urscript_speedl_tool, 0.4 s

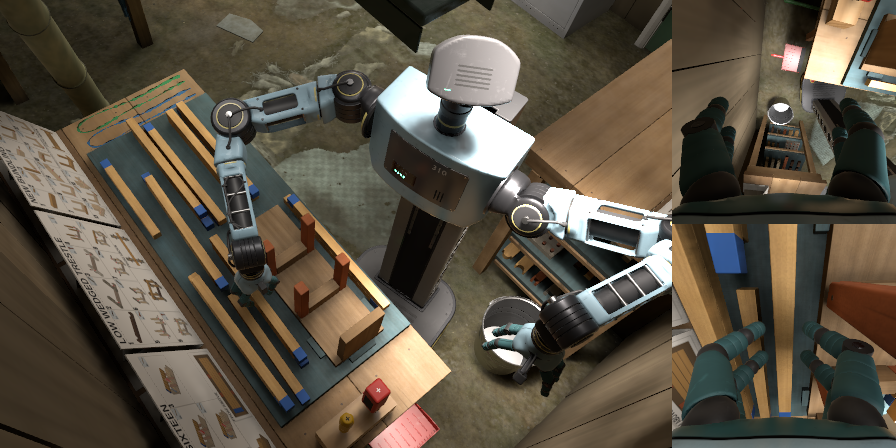R -136 1319 549, 0 100 0, 79 0 61, 38, tips 19 -27 131, 19 27 131, -19 27 131, -19 -27 131. L 410 1042 301, 0 100 0, -75 0 66, 112, tips 19 66 131, 19 -66 131, -19 -66 131, -19 66 131. Base. Camera 1414, 4 87 50, 100 -5 0

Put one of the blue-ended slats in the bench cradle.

speedl(in_tool([0.000, -0.001, 0.040, 0.00, 0.00, 0.00]), a=5) # right
rq_move(169) # right
set_thumb([0.000, 0.000, 0.000]) # right
set_index([0.000, 0.000, 0.000]) # right
set_middle([0.000, 0.000, 0.000]) # right
set_ring([0.000, 0.000, 0.000]) # right
speedl(in_tool([0.000, 0.000, 0.000, 0.00, 0.00, 0.00]), a=5) # left
rq_move(0) # left
set_thumb([0.000, 0.000, 0.000]) # left
set_index([0.000, 0.000, 0.000]) # left
set_middle([0.000, 0.000, 0.000]) # left
set_ring([0.000, 0.000, 0.000]) # left
set_base([0.000, 0.000, 0.000])
